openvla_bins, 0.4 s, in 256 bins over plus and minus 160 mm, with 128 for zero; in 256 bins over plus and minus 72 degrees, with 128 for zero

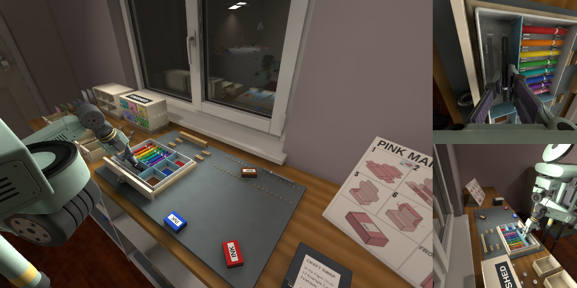R -357 71 820, 21 65 73, 57 -68 45, 11. Base. Camera 563, 0 -84 -54

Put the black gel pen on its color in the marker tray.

130 134 134 128 128 128 17 128 128 128
